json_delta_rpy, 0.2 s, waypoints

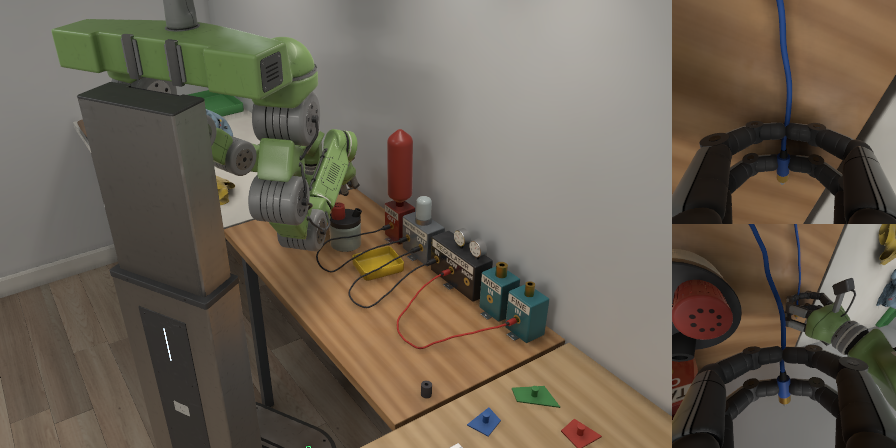R 542 -35 169, 54 37 -76, 16 84 52, 0, tips 19 -7 131, 18 6 130, -18 11 128, -18 -12 129. L 606 94 3, 0 0 -100, 21 98 0, 0, tips 19 8 129, 18 -6 129, -18 -12 129, -18 11 128. Base. Camera -961 -945 1061, 73 45 -51, 50 -86 -5

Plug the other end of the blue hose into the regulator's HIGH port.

{"right": {"position": {"x": -0.3, "y": -0.1, "z": 0.2}, "thumb": {"thumb_x": -0.4, "thumb_y": 22.1, "thumb_z": -19.5}, "index": {"index_x": 0.0, "index_y": -31.9, "index_z": -28.2}, "middle": {"middle_x": 0.0, "middle_y": -29.9, "middle_z": -24.1}, "ring": {"ring_x": 0.0, "ring_y": 30.2, "ring_z": -24.3}}, "left": {"position": {"x": 0.2, "y": 0.2, "z": 16.1}, "thumb": {"thumb_x": -0.2, "thumb_y": -20.4, "thumb_z": -16.9}, "index": {"index_x": 0.0, "index_y": 30.4, "index_z": -27.7}, "middle": {"middle_x": 0.0, "middle_y": 30.6, "middle_z": -24.5}, "ring": {"ring_x": 0.0, "ring_y": -29.3, "ring_z": -24.2}}}
